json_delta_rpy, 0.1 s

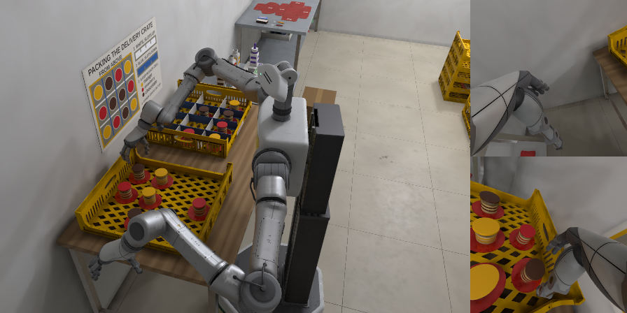R 683 -161 894, 0 0 -100, 75 66 -1, 80, tips 11 3 134, 26 99 136, 7 99 135, -11 43 71. L 506 523 1029, 0 0 -100, -99 -17 0, 104, tips 9 10 133, 25 -112 135, 6 -113 135, -11 -113 131. Base. Camera 106 1168 2032, 7 -77 -63, -99 -11 2

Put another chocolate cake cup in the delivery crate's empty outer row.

{"right": {"position": {"x": 0.5, "y": 1.5, "z": -8.1}, "rotation": {"roll": 0.5, "pitch": 0.0, "yaw": 0.1}}}
